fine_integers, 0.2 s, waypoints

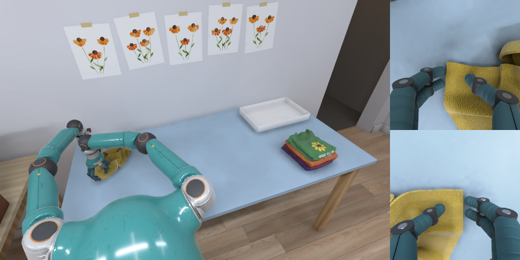R 549 174 24, 6 5 -100, -60 80 1, 31, tips 0 -25 145, 12 24 147, -12 24 147. L 755 222 26, 22 -7 -97, -30 -95 0, 31, tips 0 25 146, 12 -23 146, -12 -23 147. Base. Camera -313 -127 843, 77 -21 -60, -30 -95 -6
54861,17392,2388,-9619,29152,482,3122,0,-2475,14548,1151,2357,14667,-1152,2357,14669,75456,22152,2621,30441,-4698,3641,3090,0,2456,14572,1151,-2344,14648,-1152,-2342,14669,0,0,0

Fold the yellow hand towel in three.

54884,17437,2073,-9623,29154,480,3089,0,-2433,14544,1151,2343,14659,-1151,2342,14661,75543,22099,2270,30443,-4700,3639,3082,0,2415,14568,1151,-2356,14642,-1152,-2353,14664,-5,1,0
